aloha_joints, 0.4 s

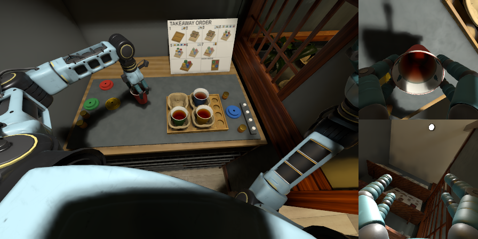R joints 7 -9 17 131 140 -52 -45, 369 -227 1410, 10 33 94, 4 -94 33, 85, tips 18 -50 131, 19 50 131, -19 50 131, -19 -50 131. L joints 62 65 -67 97 78 -89 96, 479 344 990, 0 0 -100, -42 -91 0, 57, tips 19 36 131, 19 -38 131, -19 -38 131, -19 37 131. Torso joints 787. Base. Head 17 60. Camera 116 22 1470, 48 15 -87, 29 -96 0
[1.089, 1.127, -1.163, 1.702, 1.362, -1.561, 1.674, 0.51, 0.019, 0.036, 0.131, 0.019, -0.038, 0.131, -0.019, -0.038, 0.131, -0.019, 0.037, 0.131, 0.129, -0.151, 0.297, 2.289, 2.442, -0.906, -0.789, 0.76, 0.018, -0.050, 0.131, 0.019, 0.050, 0.131, -0.019, 0.050, 0.131, -0.019, -0.050, 0.131, 0.787, 0.000, 0.000, 0.000, 0.299, 1.048]

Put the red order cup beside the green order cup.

[1.220, 0.729, -1.192, 1.582, 1.307, -1.711, 1.933, 0.38, 0.019, 0.025, 0.129, 0.019, -0.022, 0.129, -0.019, -0.021, 0.129, -0.019, 0.021, 0.129, 0.125, -0.152, 0.298, 2.290, 2.443, -0.910, -0.791, 0.76, 0.018, -0.050, 0.131, 0.019, 0.051, 0.131, -0.019, 0.050, 0.131, -0.019, -0.050, 0.131, 0.788, 0.000, 0.000, 0.000, 0.300, 1.048]
